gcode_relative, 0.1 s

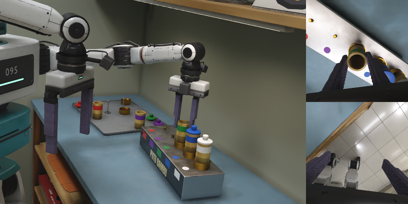R 424 -121 260, 0 0 -100, 0 -100 0, 128. L 557 385 164, 0 0 -100, 100 -9 0, 44. Base. Camera 911 -870 637, -34 89 -29, 92 38 9

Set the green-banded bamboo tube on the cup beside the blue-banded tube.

T2 G91 G1 X0.0 Y0.0 Z0.0 A0.0 B0.0 C0.0 S34.4
